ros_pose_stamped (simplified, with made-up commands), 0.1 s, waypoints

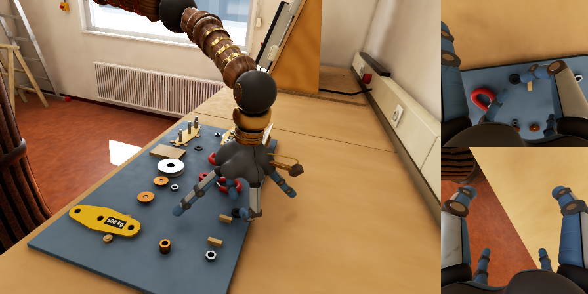R 353 -671 1251, 1 -1 -100, 17 -99 1, 195, tips 0 -110 179, 109 0 179, 0 109 179, -109 0 179. L 773 -96 994, 0 0 -100, 46 -89 0, 39, tips 0 29 163, 145 0 158, 0 -29 163, -146 0 158. Base. Camera 771 -603 1416, -9 88 -47, 99 15 8
right_pose: {position: {x: 0.3529, y: -0.6712, z: 1.2514}, orientation: {x: 0.996, y: 0.086, z: 0.004, w: 0.003}}
right_gripper: {position: 0.1954}
right_thumb: {thumb_x: 0.0000, thumb_y: -0.1096, thumb_z: 0.1789}
right_index: {index_x: 0.1094, index_y: 0.0000, index_z: 0.1790}
right_middle: {middle_x: 0.0000, middle_y: 0.1094, middle_z: 0.1790}
right_ring: {ring_x: -0.1094, ring_y: 0.0000, ring_z: 0.1790}
left_pose: {position: {x: 0.7727, y: -0.0964, z: 0.9939}, orientation: {x: -0.972, y: -0.236, z: 0.000, w: 0.002}}
left_gripper: {position: 0.0387}
left_thumb: {thumb_x: 0.0000, thumb_y: 0.0291, thumb_z: 0.1629}
left_index: {index_x: 0.1451, index_y: 0.0001, index_z: 0.1585}
left_middle: {middle_x: 0.0001, middle_y: -0.0292, middle_z: 0.1629}
left_ring: {ring_x: -0.1457, ring_y: -0.0003, ring_z: 0.1579}
base: {forward: 0.0000, left: 0.0000, turn_left: 0.000}

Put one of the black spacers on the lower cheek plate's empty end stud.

right_pose: {position: {x: 0.3530, y: -0.6715, z: 1.2513}, orientation: {x: 0.996, y: 0.086, z: 0.004, w: 0.004}}
left_pose: {position: {x: 0.7718, y: -0.0957, z: 0.9755}, orientation: {x: -0.972, y: -0.236, z: 0.001, w: 0.005}}
left_gripper: {position: 0.0389}
left_thumb: {thumb_x: 0.0000, thumb_y: 0.0290, thumb_z: 0.1629}
left_index: {index_x: 0.1462, index_y: 0.0005, index_z: 0.1577}
left_middle: {middle_x: -0.0001, middle_y: -0.0288, middle_z: 0.1628}
left_ring: {ring_x: -0.1453, ring_y: -0.0003, ring_z: 0.1578}
base: {forward: -0.0001, left: 0.0005, turn_left: 0.000}
